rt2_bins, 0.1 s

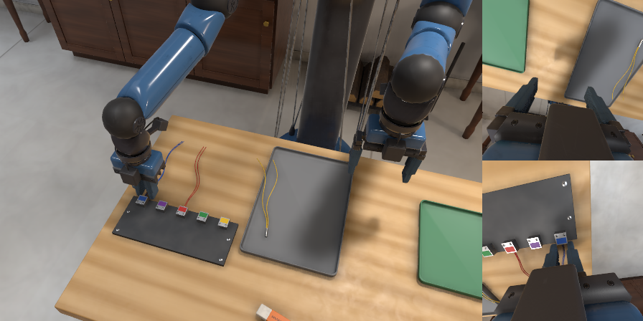R 582 -382 24, 0 0 -100, -9 -100 0, 20. L 510 97 136, 0 0 -100, 0 -100 0, 94. Camera 1044 -62 743, -63 -14 -76, -21 98 0

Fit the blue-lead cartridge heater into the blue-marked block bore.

0 126 128 135 128 128 128 201 128 128 128 128 128 128 0
